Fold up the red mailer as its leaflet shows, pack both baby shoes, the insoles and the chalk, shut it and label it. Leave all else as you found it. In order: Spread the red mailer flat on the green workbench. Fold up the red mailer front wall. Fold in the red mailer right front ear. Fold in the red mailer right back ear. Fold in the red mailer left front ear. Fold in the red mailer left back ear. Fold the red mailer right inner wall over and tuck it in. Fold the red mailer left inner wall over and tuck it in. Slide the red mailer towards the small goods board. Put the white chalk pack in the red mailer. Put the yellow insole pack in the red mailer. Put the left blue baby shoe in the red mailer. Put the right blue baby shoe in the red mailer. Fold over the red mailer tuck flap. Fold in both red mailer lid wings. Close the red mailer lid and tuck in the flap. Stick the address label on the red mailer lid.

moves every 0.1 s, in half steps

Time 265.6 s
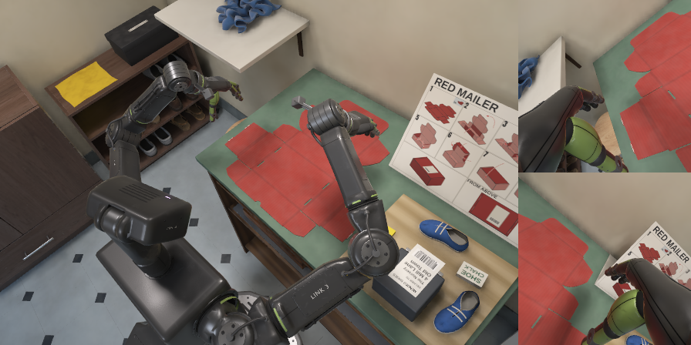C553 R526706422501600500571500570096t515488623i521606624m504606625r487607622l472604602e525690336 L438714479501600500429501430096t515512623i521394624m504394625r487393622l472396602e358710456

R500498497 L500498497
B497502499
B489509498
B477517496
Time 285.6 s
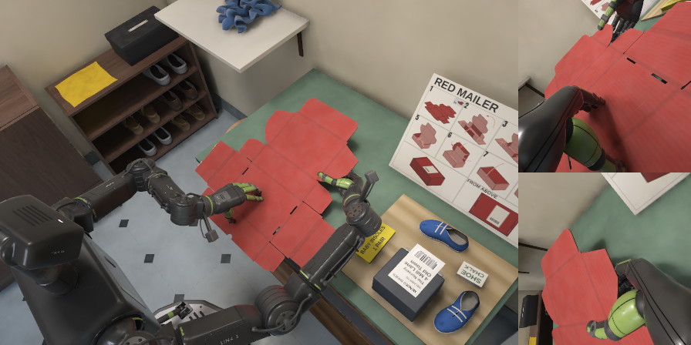C553 R512736420432515571566556551062t515509625i521586625m504586625r488587621l473589609e471731323 L448753408523595520419530449095t515507623i521399626m503395625r487395622l472396603e366738439

R497500500501500499500i500501500 L503502503481498523500m501500501
L503504503478498524500m501500501
L504506504478500524500t500502500i500495498r500499500e513488498
L504510504479502526500
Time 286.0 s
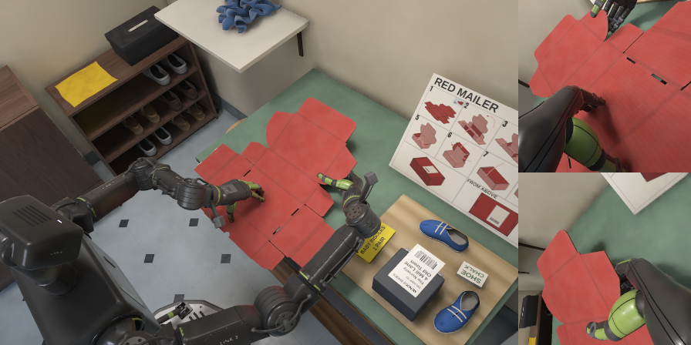C553 R511736420432515571566555551065t515507625i520589625m504586625r488587622l473589609e471731323 L449753409507600506417509446096t515511623i521399626m503394625r487395622l472396603e369735438

R497494500501500499500t500502500i501499500m500498500r500498500l500498500 L503512503479500526500i500496499
R487482488505498488500t500506500i501496501r500495500l500495500 L501512501485500519500m502501501
R473470476509496476500t501516499i500490500m500496499
R465468470511494470500t501525497i500484500m500494499 L496520499
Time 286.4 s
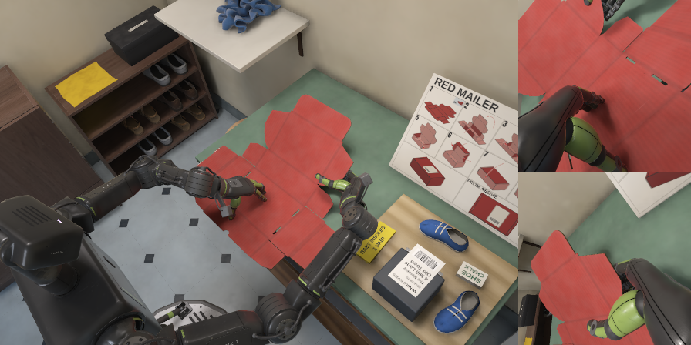C553 R509733417432519571570547554058t515513625i521589626m504584625r488583622l473584609e471735318 L449752409497600498416497445096t515511623i521395625m503395624r487394622l472396603e372733437

R462472468511492470500t502526495i500482499m500493499
R462482468509494470500t499491501i500496500m500499501r500499500l500499500
R460490469507494469500t499484502i500498500m500499501r500497500l500497500 Lm502500502
R459498471507494469500l500498500 Lm503500502
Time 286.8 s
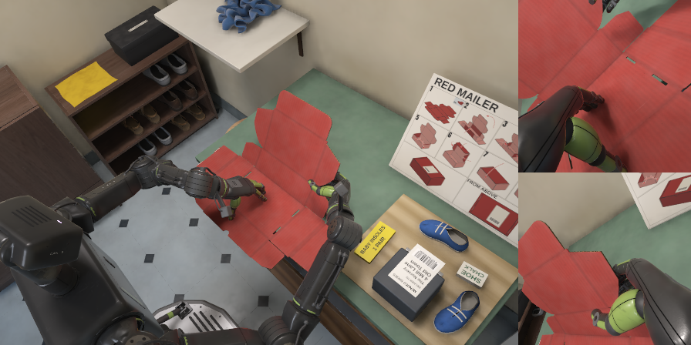C553 R501730410435530570576526560045t516520624i521582626m504580625r488582622l473583609e471743308 L449752409497600499416497445096t515511623i521395625m503395624r487394622l472396603e372733437

R459504471507496469500t499496500i500499500m500497500r500496500l500497500 Lm503500503
R458514472504498469500t500507500i500498500m500499500r500496500l500496500
R456522474501498469500t501516498i500494499m500497499
R455530478503502470500t502524495i500488499m500494499l500498500
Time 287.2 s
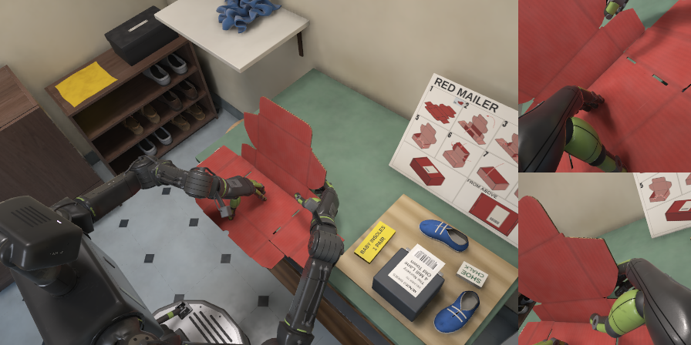C553 R493733404443543570579504561043t515522624i521582626m504579625r488577622l473579609e468750297 L449752409498600499416497445096t515511623i521395625m504395626r487394622l472396603e372733437

R457536482506506470500t502524492i499485498m500493498r500497499
R456540486507508471500t501516495l500499500
R458540489507508474500t498483504i500497500m500497501r500497500l500497500
R473526494506506484500i501501501
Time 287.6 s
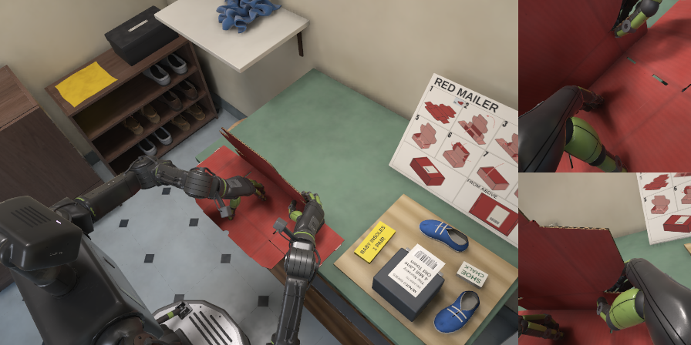C553 R484741401458550576581483556016t517541619i520571624m504574624r488575621l473577609e462759287 L449752409498600499417497445096t515511623i521395625m504395626r487394622l472396603e372733437

R490512499m500498502r499497501 Lm503500501
hold
Rt500495500i500503500m500501500r499499500l499500500
R509500502495498506500
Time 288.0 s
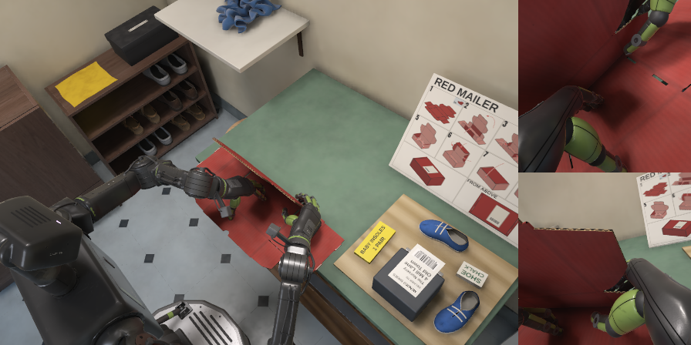C553 R483742400460550577581479555037t515521624i521573625m504574626r487576622l473577609e460760286 L449752409498600499417497445096t515511623i521395625m504395625r487394622l472396603e372733437

R518494501491496510500t500495500i500504500m500503499r500501500l499501500
R525488499489496512500t500496500i500503500m500504499r500501500l499502500
R528484496491496510500t500495500i500504500m500504499r501503499l500504500
R531484496491496510500t500495500i499504500m500505499r501504499l500505500
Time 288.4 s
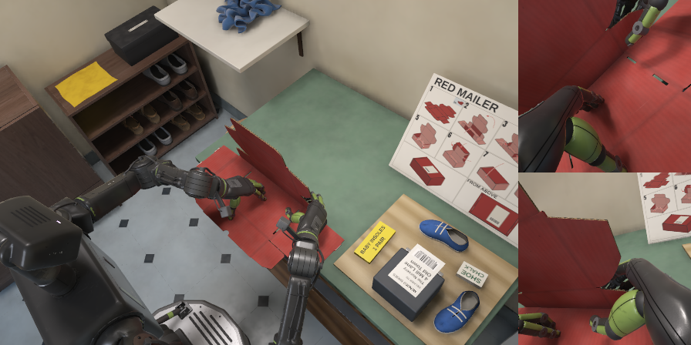C553 R487740400454552572580488559048t515516624i521579625m504579625r487579622l472580609e465755288 L449752409498600499417497445096t515511623i521395625m504395625r487394622l472396603e372733437

R530486497491496510500t500495500i499505500m500505499r501505499l500505500 Lm502500501
R532488497492496509500t500496501i500505500m499505500r500505500l500503500
R532488497492496506500t501495500i500506500m499505500r500504500l500504500
R532488494490498508500t501496500m500505500r500504500l501501501
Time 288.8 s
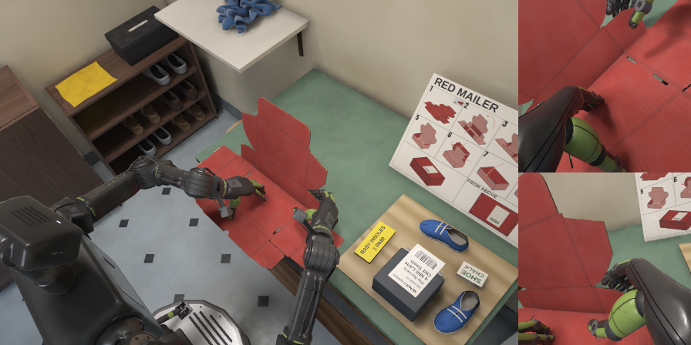C553 R493737399449553568579497562059t514511624i521584625m504586625r488584621l472585609e469750292 L449752409498600499417497445096t515511623i521395625m504395625r487394622l472396603e372733437

R534490496490498508500t500495500i500504500m500505500r500505500l500505500
R537492496490498505500t500496500m501502500r500504500l501502500
R538492494490498505500t500495500i500503500m500501500r500504500l500505498
R550494486490500505500
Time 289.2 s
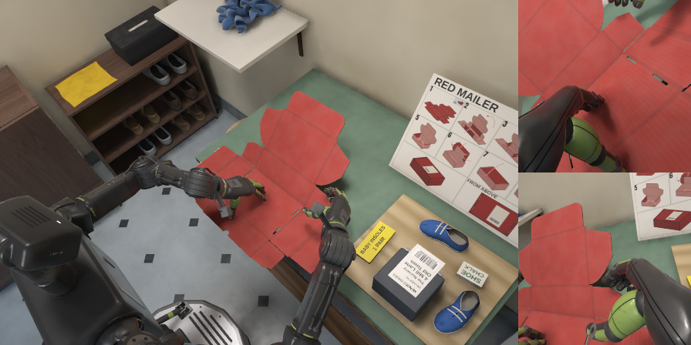C553 R502735397445555562577506563070t515505624i521589625m504591625r488590621l473590609e472744295 L449752409498600499417497445096t515511623i521395625m504394625r487394622l472396603e372733437

R561496480489500501500
R568500473490498496500
R567502472493498493500 Lm502501502
R543502482
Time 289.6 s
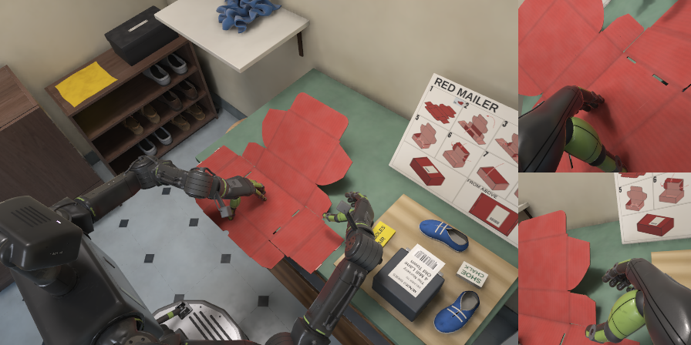C553 R516736391445560557576510564072t515503624i521591625m504591625r488591621l473589609e475736299 L449752409498600499417497445096t515511623i521395625m504395625r487394622l472396603e372733437

R514500494
hold
hold
hold
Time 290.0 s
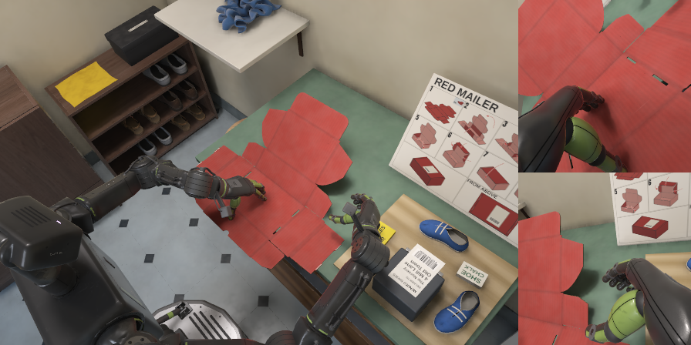C553 R518736390445561557577509564072t515503624i521591625m504591625r488591621l473589609e475735299 L449752409498600499417497445096t515511623i521395625m504395625r487394622l472396603e372733437

Lm502500501
R500500503
R502500504
R502500504499500499500
Lm502500502
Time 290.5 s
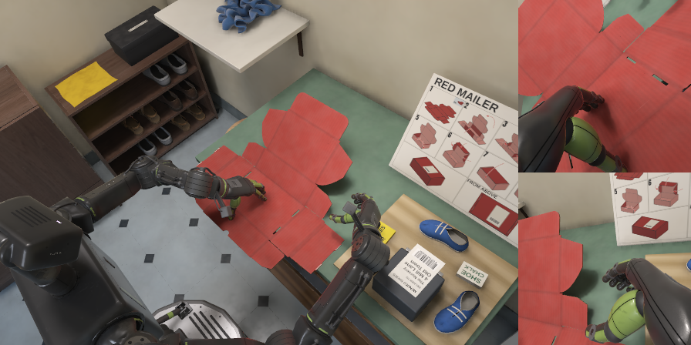C553 R518736391445562557577509564072t515503624i521591625m504591625r488591621l473589609e476735299 L449752409498600499417497445096t515511623i521395625m504395625r487394622l472396603e372733437

hold
hold
R471496490495502487500t500503500i500499500m500499500r500498500l499502499 L496518507493518510500t500498501i500501501m501502501r500502500
R444494478489502474500t500509500i500496500m500498500r500497500l499501500 L495514517492534512500t500493502i500504501m500503500r500503500l500501501
R432492473486502468500t500506500i500498500r500497500l499501500 L494512522492538512500t500484504i500508503m501505501
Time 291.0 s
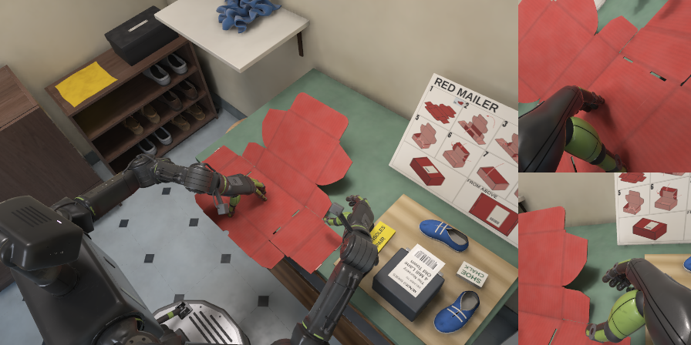C553 R514736389450567556578506563071t515504624i521590625m504590625r488590621l473588609e475738293 L449752410496600499412496452096t515510624i521396625m503397625r487395622l472397603e369732439

R432492473487502469500t500514500i500492500m500495500r500496500l499500500 L494510524493538510500t500483503i500508502m501505501r500502500l500502501
R431494475487502469500t500502500i500498500m500499500e495498444 L494508524495538512500t500503499i500497499m501499501
R428494475486502468500t500509499i500495500m500497500r500497500l500497500 L493506526496536510500m500499501r500502500l500501501
R424496479486502468500t500495500i501500500m500497500 L493504526495536509500t500510498i500495498m499497501
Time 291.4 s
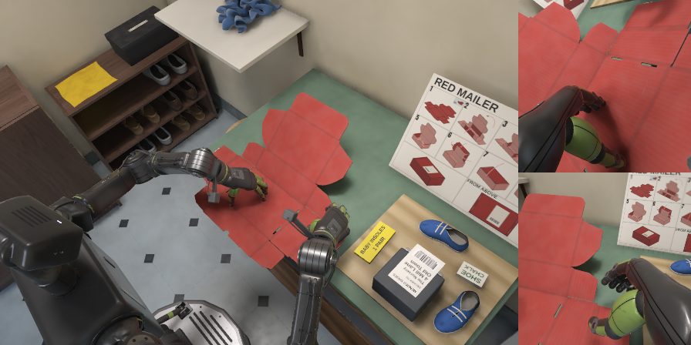C553 R499735382473583548579491561056t515515624i521584625m504587625r488586621l473588610e474738281 L448751415490600498402490482087t515503625i521400626m505402625r488398622l472399604e365731442

R417500484487500469500t500496500i500498500m500496500r500497500l500498500 L494502527496536507500i500500499m498499500r500502500l500501501
R412504490487500469500 L497502527499536504500t500496501i500502501m498500500
R406508496487502469500t500499500i499500500m501500500l500499500 L501504525499536501500t500499500i500501500r500502500l500501501
R401512504490502472500i500499500m500499500l500499500 L502504521499536499500t500496501i500503501m499502501r500502500
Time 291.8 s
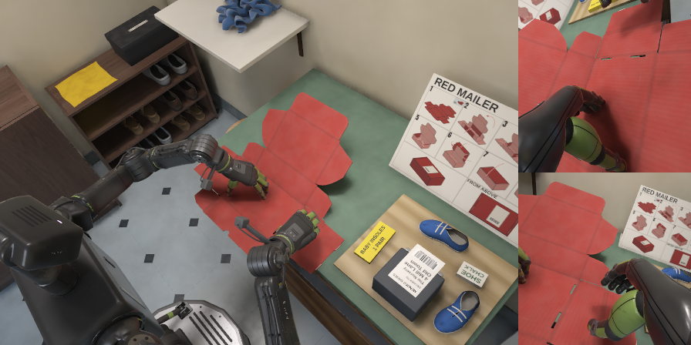C553 R481737379495591540576477561056t515511624i521583625m504583625r488583621l473585609e473738279 L448751420488599500401488511088t515504625i521399626m504403625r488400622l472400605e364730443

R399516513492502473500m500500501r500499500l500499500 L504504520498536496500t500490502i500507501m500503501r500503500l501502501
R400518517492502476500t500505500i501497500m500499500 L505506521498536496500t501478502i500510501m500505501r500502500
R399518519493502478500t500501500i501500500r500498500l500499500 L507506520497536494500t501477501i500508500m500505500r500502500l500501500
R399520519493502478500t500505500i500497500m500498500 L505506518497536494500t501475499i500509500m499505500
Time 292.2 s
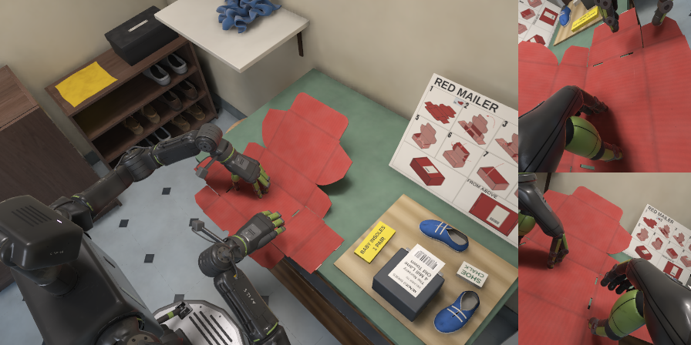C553 R460741382513592536572466560052t515514624i521581625m504583625r488582621l473584609e472743294 L450751424492600501408492538059t516486627i521415629m505408626r488403622l473403606e364730443

R406518517493502478500t499500500i500499500m500499500l500499500 L505506518500534494500t501485498i500505499m499504500r500502500l500501501
R430514512495500482500t500499500m500498500e485506579 L503506514501526496500t500491498i500503498m500504500r500502500
R455512508497500489500e490502550 L502506510500516497500t499523498i500488495m500499500r500506500l501506503
R464510507498500493500e497486538 L502506507500512500500t499530499i500482495m500493500r500501500l500501500
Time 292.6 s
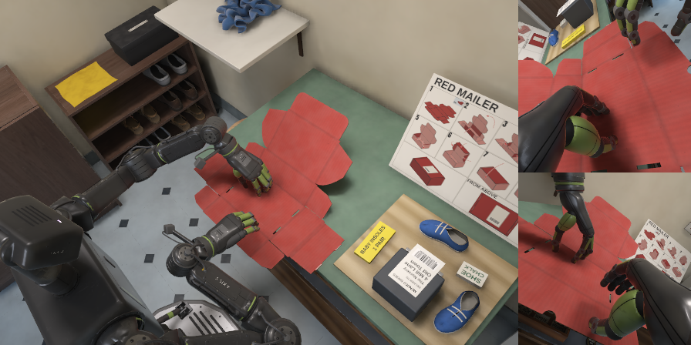C553 R446744384526591533568459561051t515514624i521580625m504581625r488581621l473583609e469745311 L451751427496600500416497554040t516471625i521419629m504413626r488405622l472404606e365730442

R464510507497500494500e525420541 L502506507501512499500t499526499i500481494
R464512507497500494500e540358548 L502504507501512499500i500491498m500493500
R478524504498502493500e527368541 L502504507501516499500t500503500i500502501m500496500r499500500l500499500
R492554503500502494500e507450520 L506506511500526497500i500505502r500501500
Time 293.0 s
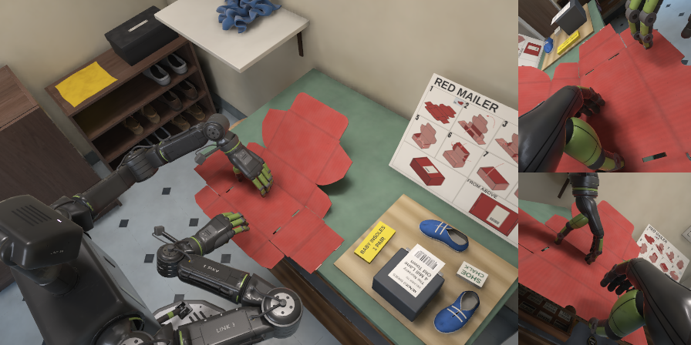C553 R438748386532589532565455561052t515513624i521580625m504580625r488581621l473583609e474722321 L452752429498600500423498564081t515501625i521402624m504407625r487406622l472404606e367729442

R506564508501500496500e500508497 L508512512498528496500t500499500m499497500
R522538520 L505524507500516497500
R531500526500500503500 L500532503
R526472521498500511500 L497534503
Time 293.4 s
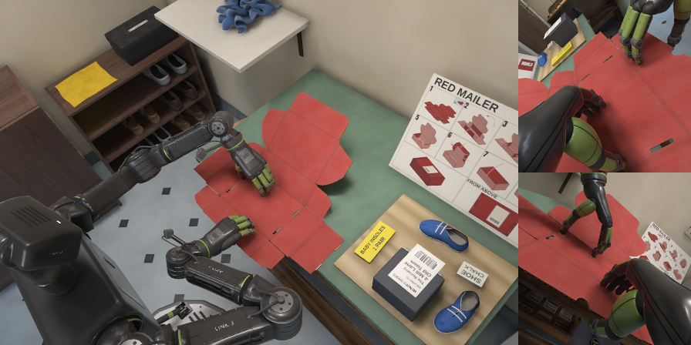C553 R441756389534588532564453560052t515513624i521580625m504580625r488581621l473583609e475723319 L453753430501600499432501573081t517502624i521406625m504407624r488406622l472405607e370729440

R519456518495500520500 Lt497497500m500497501
R522448517495498523500 L496532504500500503500t497496500m500497502
R526450521495498526500t500506500e513468471 Li500501501
R532454527494498527500t501509500e513470471 Lt497495500m500497502
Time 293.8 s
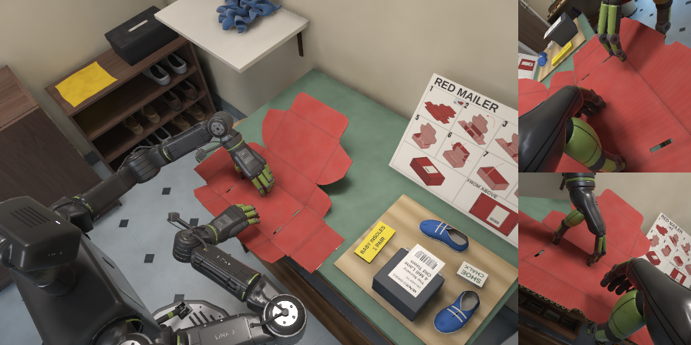C553 R446747393518594529571467563059t514506624i521580625m504580625r488581621l473583609e478717313 L453753430502600500432501573081t516502624i521406625m503407624r488406622l472405607e369729440

R537460531494498527500t501511500e509476478 Lt496495500m501497502
R541468532497498524500t501512500e505486483 Lt496495501i500502500m501497502
R543478536498496520500t501511500e502492489 Lt496495501
R546486539498496517500t501510500 Lt496494501
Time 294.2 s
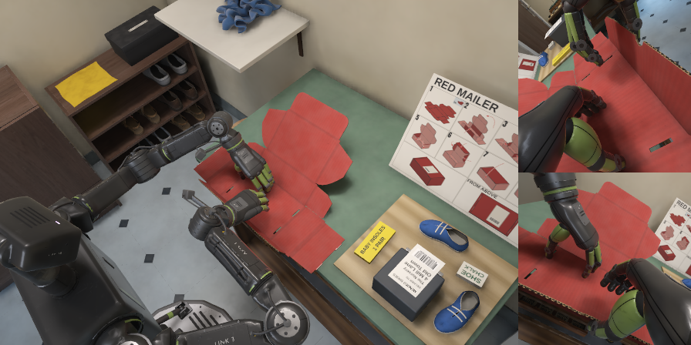C553 R453740400500597525574483565055t515510624i521580625m504580625r488581621l473583609e479713310 L453753430502600500432502573079t516501624i521407626m503406625r488406622l472405607e369729440

R546496539496498513500t501510500
R543506539496500507500t501510500 Li500499500
R539514538496500504500t501510499 Lt495494500
R534522531t501510499 Lt495493500m502497502
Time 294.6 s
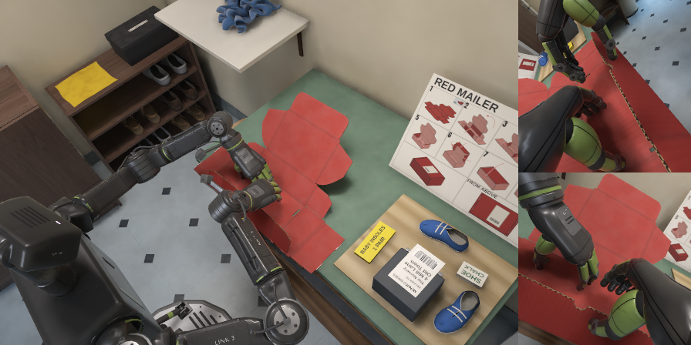C553 R461741407493597522574491566052t515513625i521580625m504580625r488581621l473583609e478714312 L453753430502600500431502573079t516501624i521407626m503406625r488406622l472405607e369729440

R527528524499500501500
R519530518 Lm502498502
R513528512 Lt494493501
R510528507
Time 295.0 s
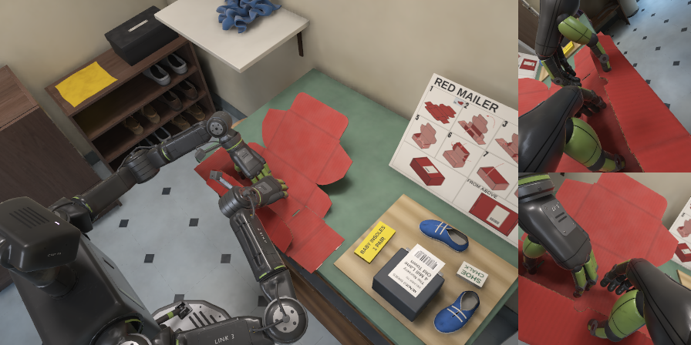C553 R464744411491597522574492567054t515511624i521580625m504580625r488581621l473583609e478716313 L453752430502600500431502572079t516501624i521407626m503406625r488406622l472405607e369729441

L500534503m502499502
R506526505500500497500t500512499
Rt499513499 Lt497495500m501499500
Rt499514499 Lt499492501i500503500m501501500
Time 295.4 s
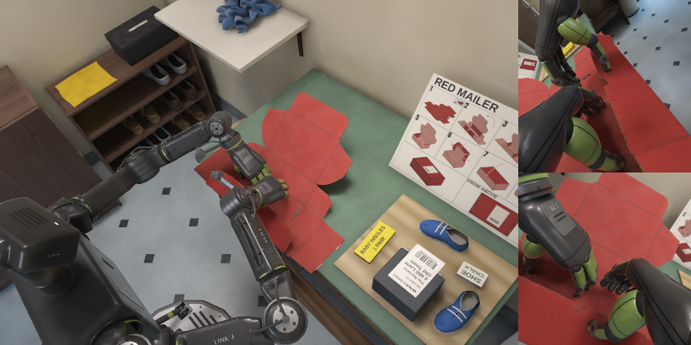C553 R464745411491597521574492567055t516510624i521580625m504580625r488581621l473583609e478716313 L453752430502600500431502572079t516501624i521407626m503406625r488406622l472405607e369729440

Rt499515500 Lt500486501i500506501m501503500
hold
Rt499516500 Lt500487501
Rt499516499 Li500505500
